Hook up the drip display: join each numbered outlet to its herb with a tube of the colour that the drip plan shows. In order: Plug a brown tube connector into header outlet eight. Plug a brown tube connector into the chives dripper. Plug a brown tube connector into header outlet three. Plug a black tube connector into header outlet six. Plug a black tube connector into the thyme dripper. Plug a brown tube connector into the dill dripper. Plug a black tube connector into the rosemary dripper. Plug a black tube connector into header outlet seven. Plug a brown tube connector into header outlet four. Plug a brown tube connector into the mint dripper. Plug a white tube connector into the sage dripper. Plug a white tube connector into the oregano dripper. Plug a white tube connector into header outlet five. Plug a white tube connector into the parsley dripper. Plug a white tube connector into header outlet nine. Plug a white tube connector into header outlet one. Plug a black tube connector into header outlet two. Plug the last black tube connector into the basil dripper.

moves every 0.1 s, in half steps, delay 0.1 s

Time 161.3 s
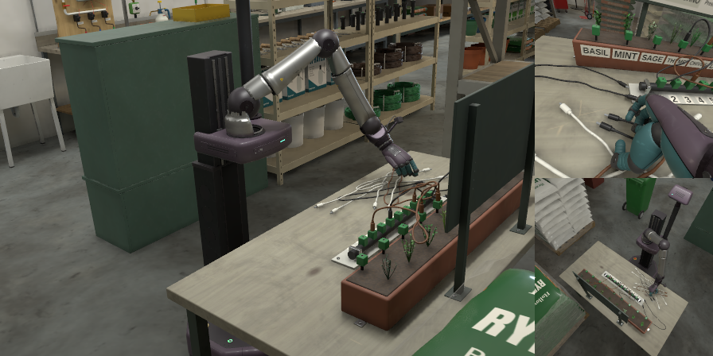C522 R625702734539590518541500409025t516519609i516576609m507543574r490540566l479539559e549579745

R494510505
R494506501
R496502500500502500500
R496500500
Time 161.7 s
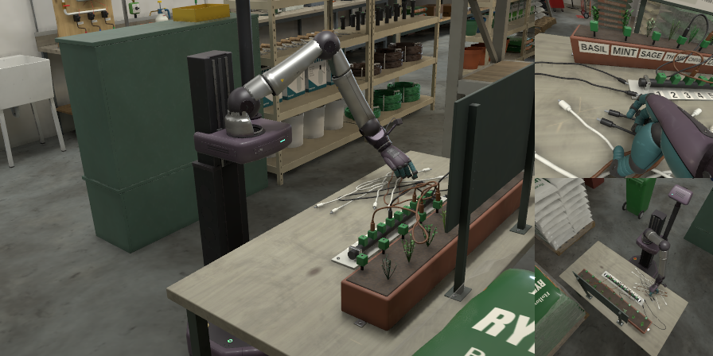C522 R625704735539591517540500408033t516513609i515580610m507543574r490540566l479539559e549581746

hold
hold
R500508502
R502518502
R504528502
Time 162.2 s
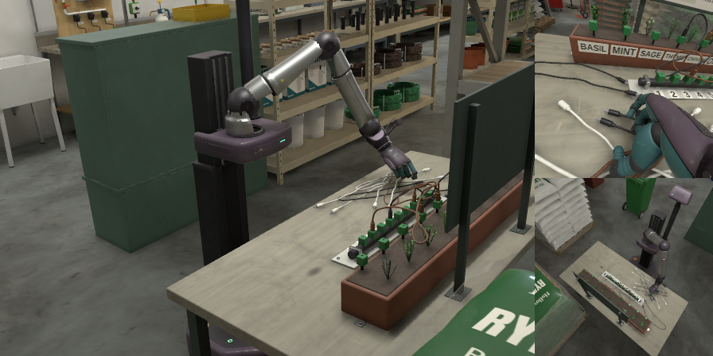C522 R624705735539591517539500408033t516513609i515580610m507543574r490540566l479539559e550581746

R504528502
R504526502
R502522502
R502520502
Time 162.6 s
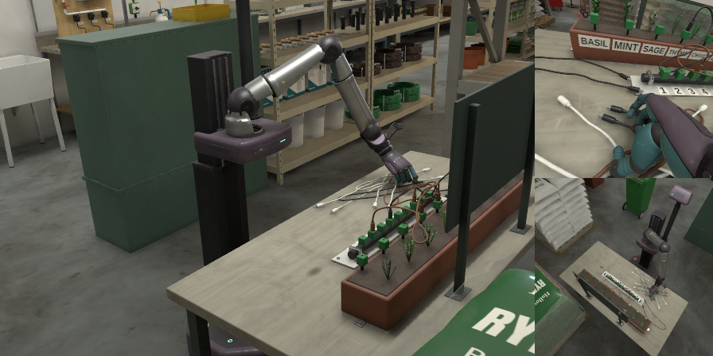C522 R626709735539591517539500408033t516513609i515580610m507543574r490540566l479539559e552585747

R502516502
R504510494
R505504486e504510502
R508502477t500500501
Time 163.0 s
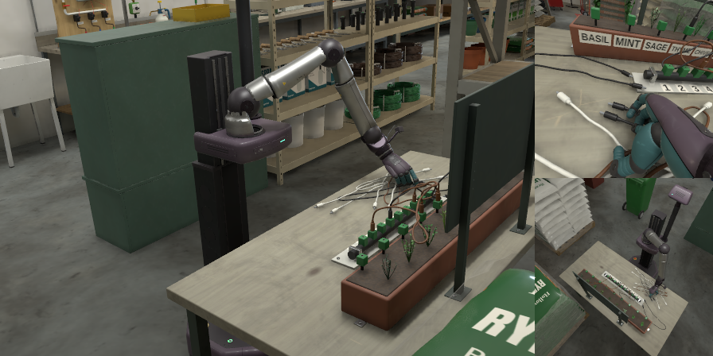C522 R626712735539591517539500408033t515513609i515580610m507543574r490540566l479539559e553588747

R511500469
R511500467
R511498469t499501500
R508490479t498501500
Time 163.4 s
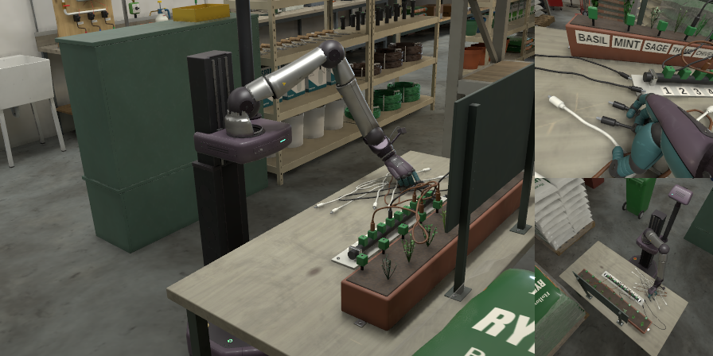C522 R628712731539591517539500408034t516513610i515580610m507543574r490540566l479539559e554589746

R503478490i500500501
R496464500
R489456509t500505497i501494498
R487454517t502512497i502489497
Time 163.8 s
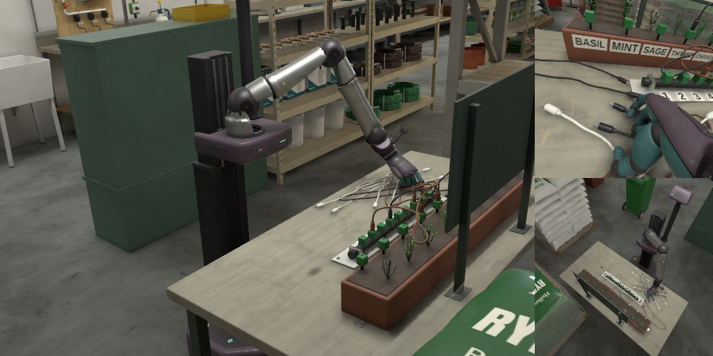C522 R629710729539591517539500408033t515513610i515580611m507543574r490540566l479539559e553587744

R482458523i502490497
R484464525t502509499i501490499
R484470521t501507499i500495500
R489480515i500495500
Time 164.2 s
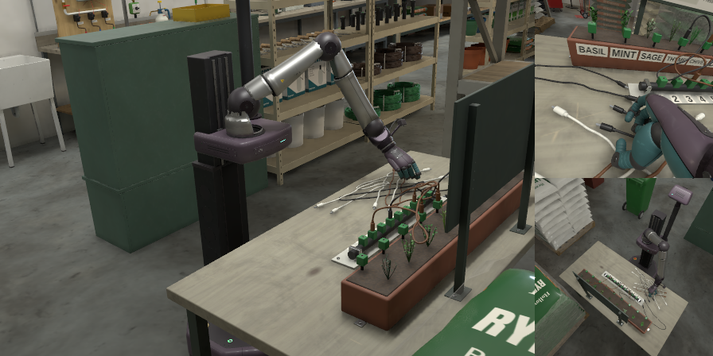C522 R627703732539591517539500408016t516525607i517569608m507543574r490540566l479539559e550581744

Rt501504500i501496500
Rt500496500i501497499
Rt500503497i501491496m500500498r500500498l500501498
R496498500t500501500i500499500m499500500r499500500l501500500
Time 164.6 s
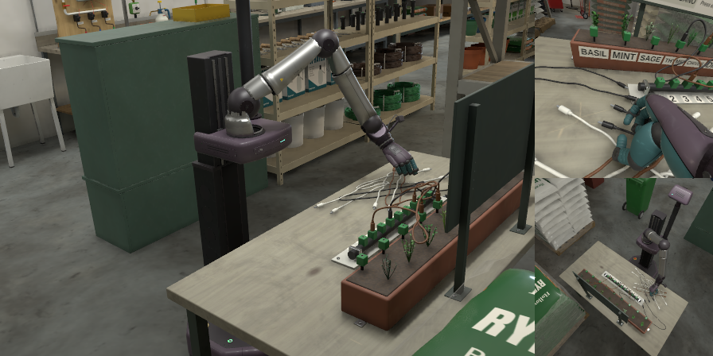C522 R626701734539591517539500408009t517529607i518563608m507543574r490540566l479539559e549579745

Rt501505499i501496499m500500499r500500499l501500499
Rt500500501i499503502m500500501r500500501l500500501
Rt500500501i499503501l500500501
R504504498498498500500
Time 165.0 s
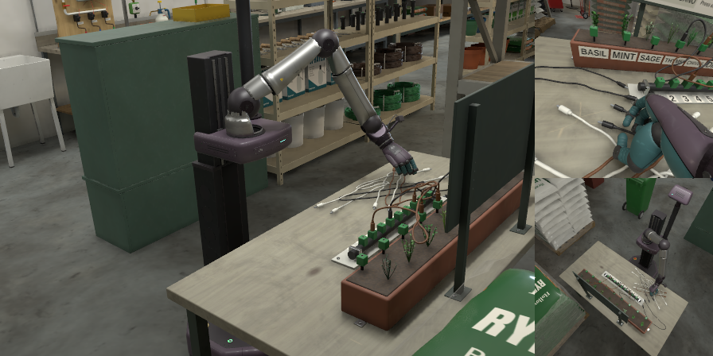C522 R626701734539591517539500408005t518532606i518560607m506543573r490540565l479539559e549579745

R520516496498494500500
R537528495500492500500
R545534494500490500500
R541536493500490500500
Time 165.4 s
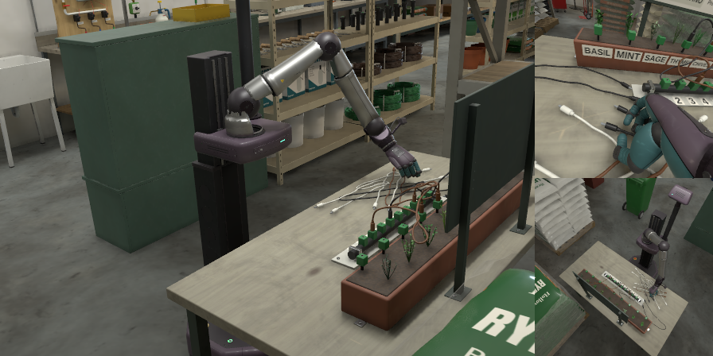C522 R631705733538591518542500409007t517531607i518563608m506543574r490540566l479539560e551584744

R531534495
R520532496500496498500
R510528499
R502524500
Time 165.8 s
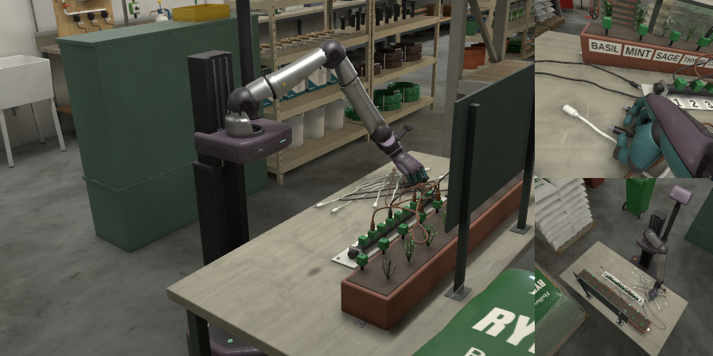C522 R635710733538591519545500411007t517531607i518563608m506543574r490540566l479539560e554589743

R498520500
R498516500
hold
hold
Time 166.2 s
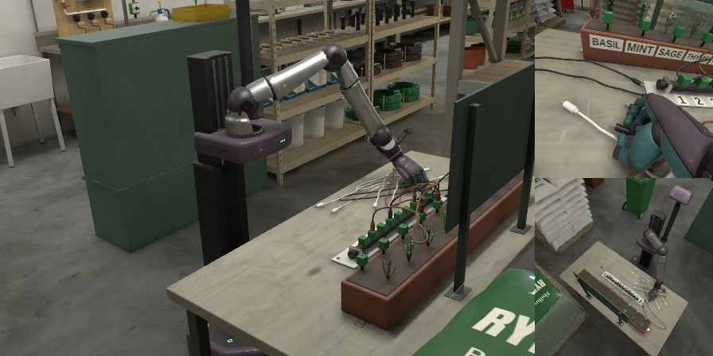C522 R635713733538590519545499411006t518532606i518563608m506543574r490540566l479539560e555592744

hold
hold
R498502498
R498498498
hold
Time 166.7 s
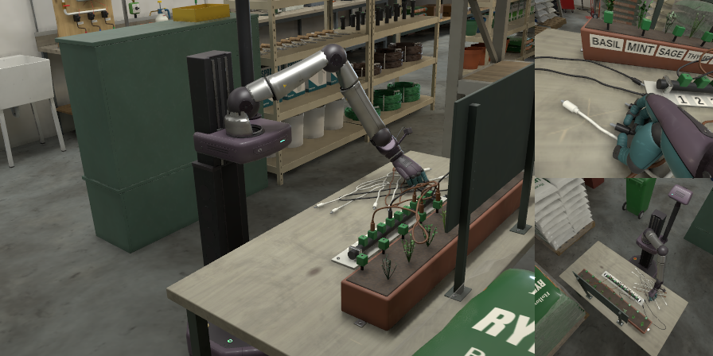C522 R635713733538590519546500411006t518532606i518563608m506543574r490540566l479539560e555592743

hold
Rt499499501
hold
hold
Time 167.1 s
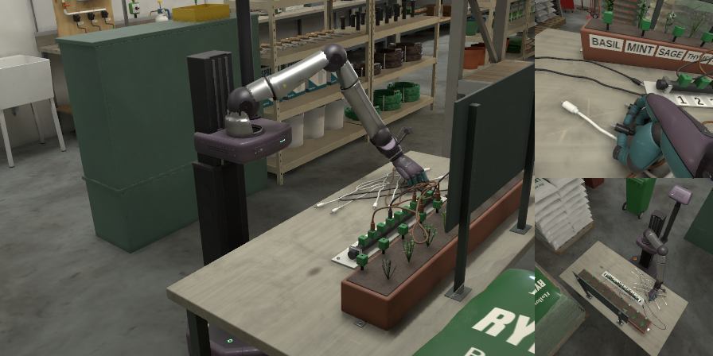C522 R635713733538591519545500411006t518531606i518563608m506543574r490540566l479539560e555592743

Rt499500501
hold
R500498496
R503496492e500500500
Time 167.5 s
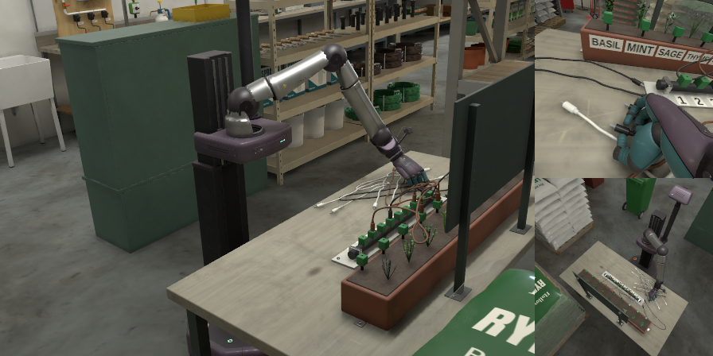C522 R635713733538590519545500411007t517531607i518563608m506543574r490540566l479539560e555592743

R503496488e502504502
R503498486
R503498488500500502500
R503498488t500502499
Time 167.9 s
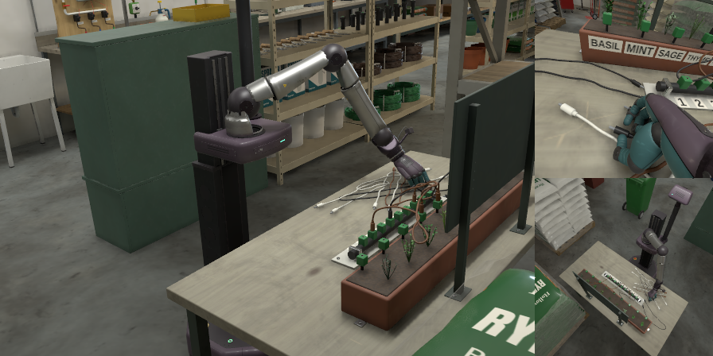C522 R636712731538591519545500411007t517530607i518563608m506543574r490540566l479539560e555592743

R505498486
R503500488t500501499
R503506490
R500510494
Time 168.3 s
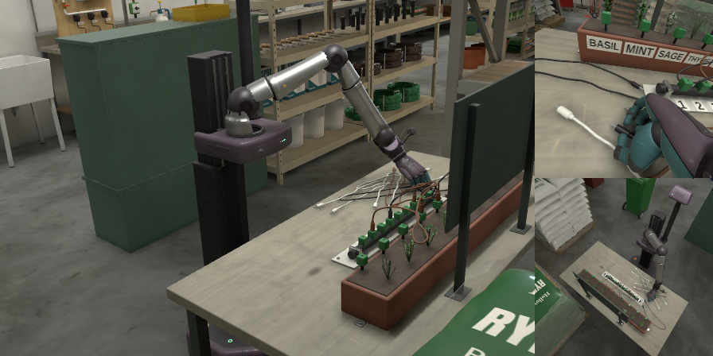C522 R637712729537591519545500411006t517532607i518563608m506543574r490540566l479539560e556592742

R498510498t501499500
hold
Rm500501501
hold
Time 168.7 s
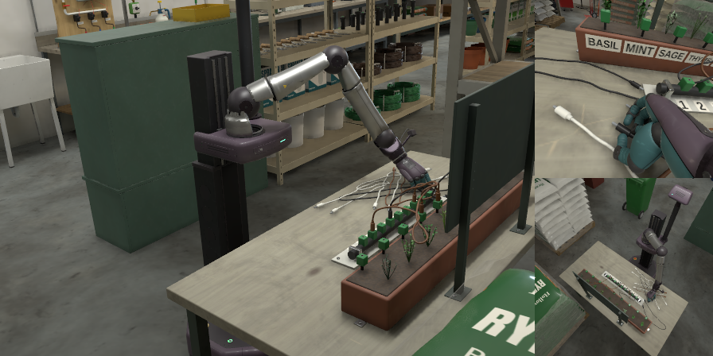C522 R637714729537591519545500411006t517531606i518563608m506543574r490540566l479539560e556593742

hold
hold
R498500500
R498496500500502498500
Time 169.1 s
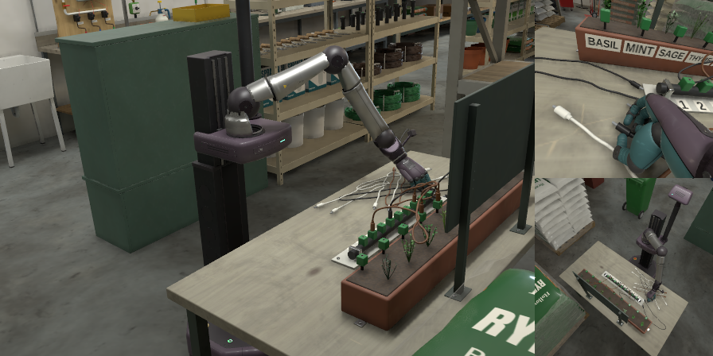C522 R637714728537591519545500411007t518531606i518563608m506544574r490540566l479539560e556593742

R498496502500514498500
R496496502500526498500t500501500
R494498503500534500500
R492498501500536500500
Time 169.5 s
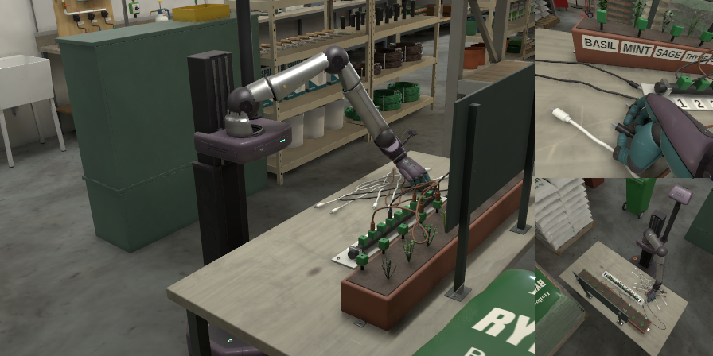C522 R638713729539591517540500408007t518531606i518563608m506544575r490540566l479539560e556593742

R494498501500526500500
hold
R498498500
hold
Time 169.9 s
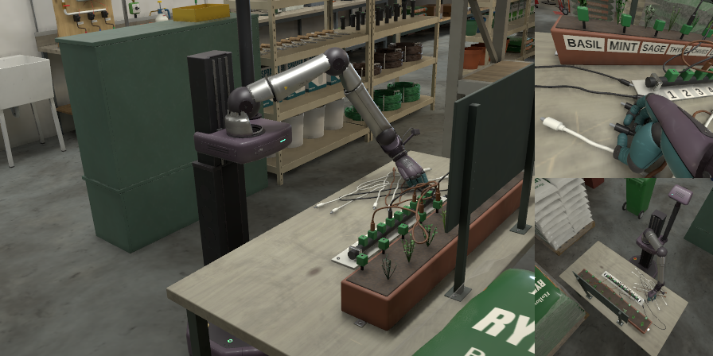C522 R637713728541591511525500403006t517532606i518563608m506544575r490540566l479539560e557595742

hold
Rt500499500
Rt500504500i501495500
hold
Ri500495500
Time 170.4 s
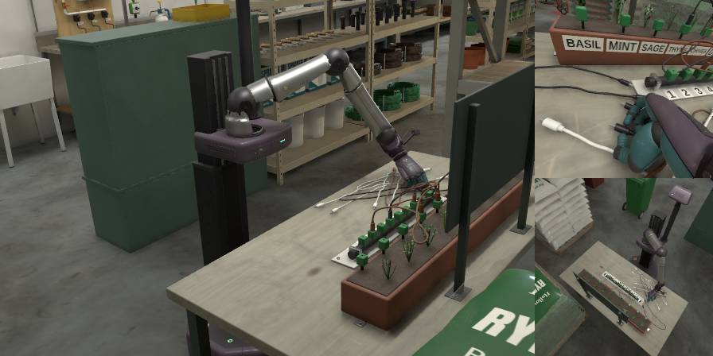C522 R637713728541591511525500403004t517533606i518561608m506544575r490540566l479539560e557595742

Rt500499500i500499500
Rt501506496i501493496m500500498r500500499l500500499
Rt502513492i503487492m500500497r500500497l501500497
Rt503518489i504483489m500500497
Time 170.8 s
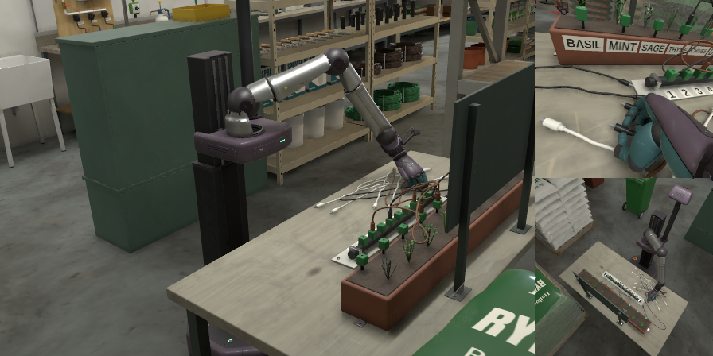C522 R637713728541591511525500403002t517534606i518558608m507544574r490540566l479539559e557595742

Rm500500497r500500497
Rt502517490m500500497r500500497l501500497
Rm500500497
Rm500500497r500500497
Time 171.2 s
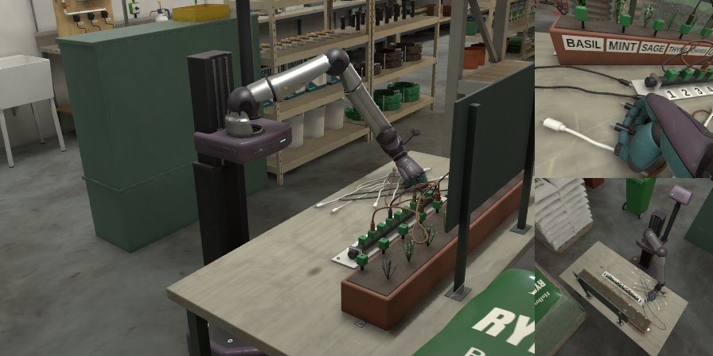C522 R637713728541591510525500403000t518536605i518557607m507544570r490540562l479539556e557595742

Rm500500497r500500497l500500498
hold
Rm500500497r500501497l500501498
R498496500
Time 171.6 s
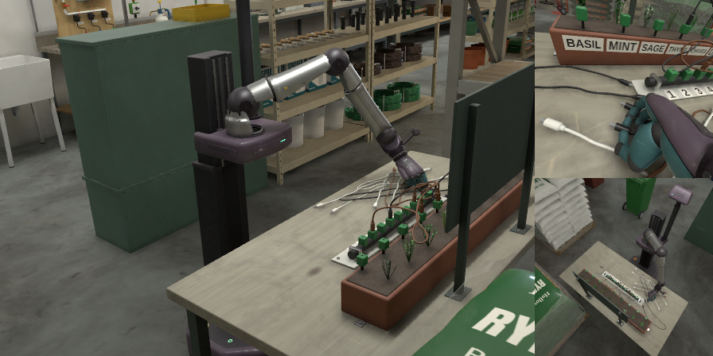C522 R637713728541591510525500403000t518536605i518558607m507544566r490540559l479539553e557595742

R498486500
R496474500t502516491m500501498r499501499l500501499
R496456500
R496444500
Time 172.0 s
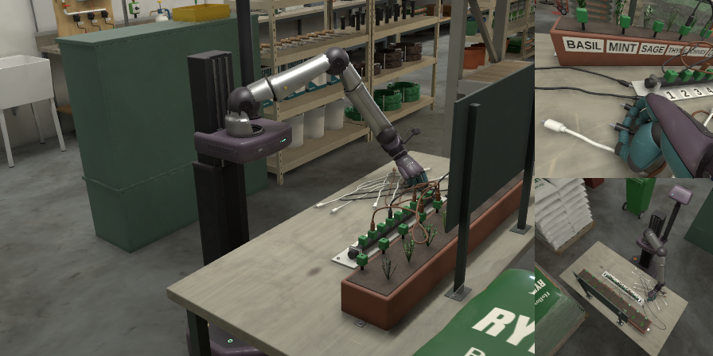C522 R637712728541591510525500403000t518536605i518558607m507544564r490541557l479540552e557594741

R498432500r500502499l500501499
R498428500e479452492
R498444500
R498466500
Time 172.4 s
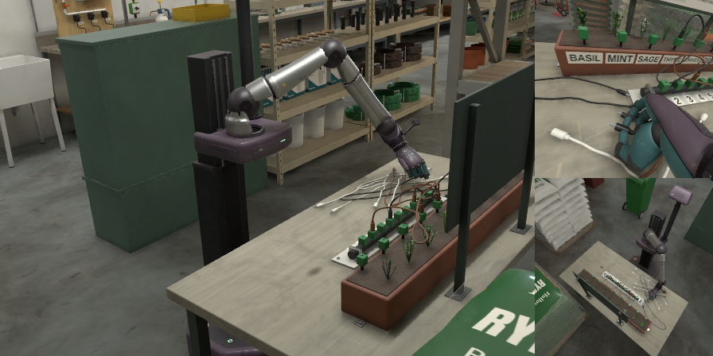C522 R637702728541591510525500403000t518536605i518558607m507545563r490543556l478542551e554586740

hold
hold
hold
hold
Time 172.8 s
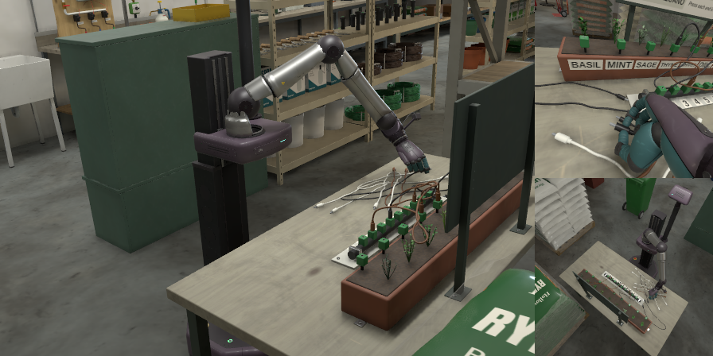C522 R637698728541591511525500403000t518536605i518558607m507545563r490543556l478542551e552583739

B500501500
B500509500
B501522500
B502532500
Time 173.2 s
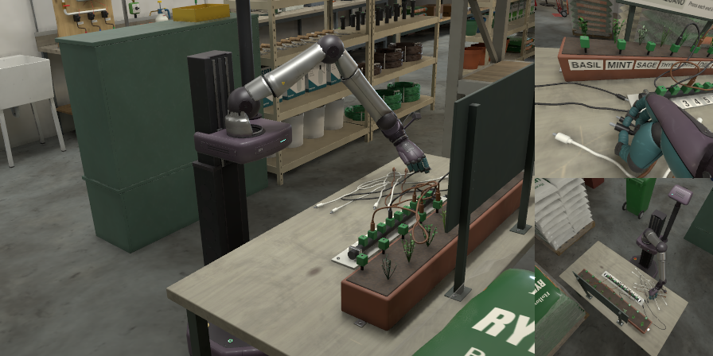C522 R637698729541591511525500403000t518536605i518558607m507545563r490543556l478542551e553583740

B502533500
B501524500
hold
hold
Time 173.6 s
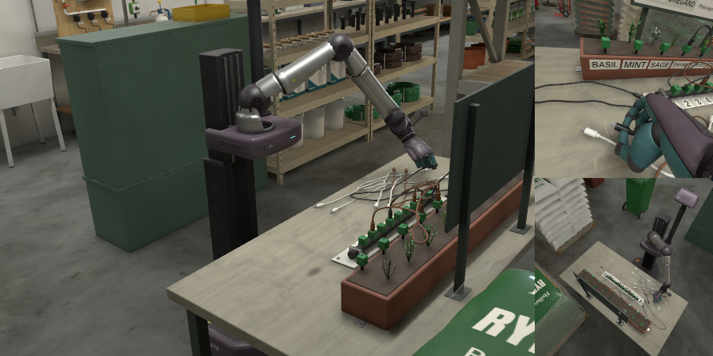C522 R647699739541591510525500403000t518536605i518558607m507545563r490543556l478542551e562584749

hold
hold
hold
hold
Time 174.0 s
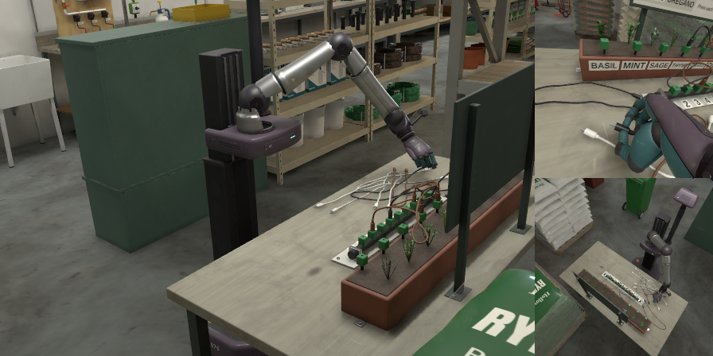C522 R646698738541591511525500403000t518536605i518557607m507545563r490543556l478542550e561583749

hold
hold
R477492482
R457484462
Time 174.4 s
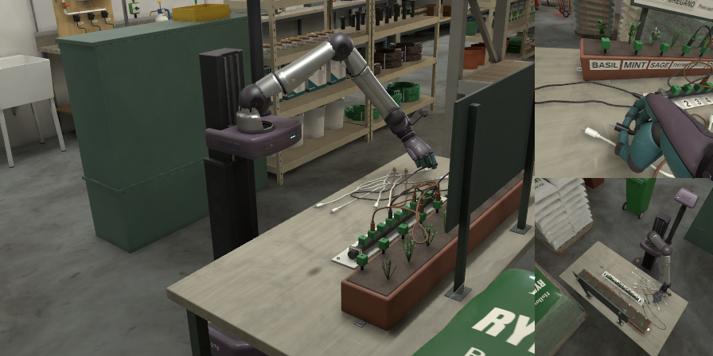C522 R646698738541591511525500403000t518536605i518558607m507545563r490543556l478542550e562583749

R431476436500506500500
R416472421500510500500
R407476408500520500500e469450485
R406478402500528500500e471456486
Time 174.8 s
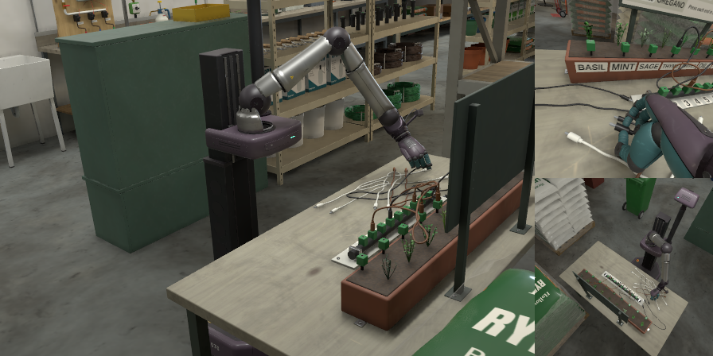C522 R638695730541591510523500403000t518536605i518558607m507545563r490543556l478542550e558577748

R406480400500536500500
R406482398500540500500
R408484398500544500500
R408484396500544500500
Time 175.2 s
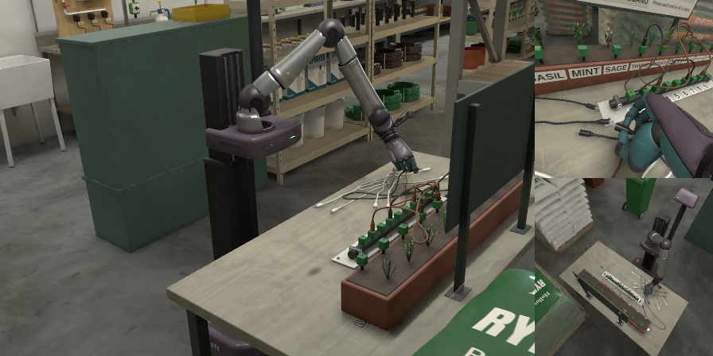C522 R623692714543590502505500400000t518536605i518558608m507545563r490543556l478542550e553570745

R408484396500544502500e484480471
R408484396500544502500
R408488398500544500500
R408488398500544500500
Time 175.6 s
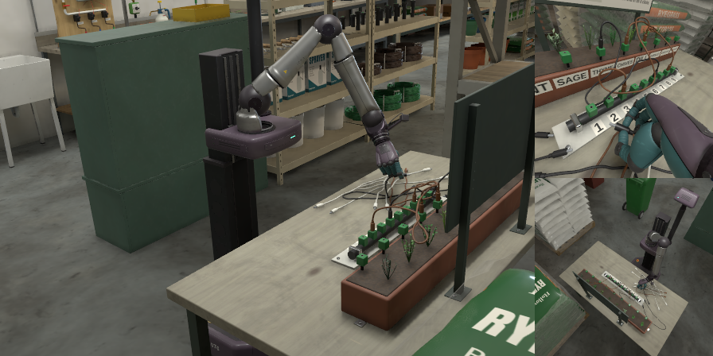C522 R606690695541591491478500403000t518536605i518558608m507545563r490543556l478542550e550565738

R406492398500544500500
R408494398500544500500
R406496400498544500500
R408498400500544500500e495502457
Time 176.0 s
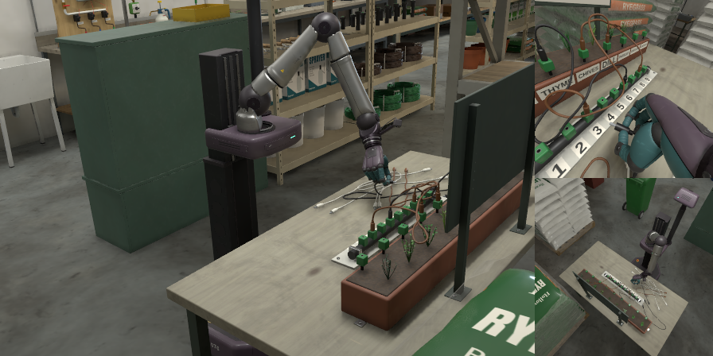C522 R593689680539591482457501410000t518536605i518558608m507545563r490543556l478542550e548564733

R406500400500544502500
R406502400500544502500
R406502400500544502500
R406502400500544500500
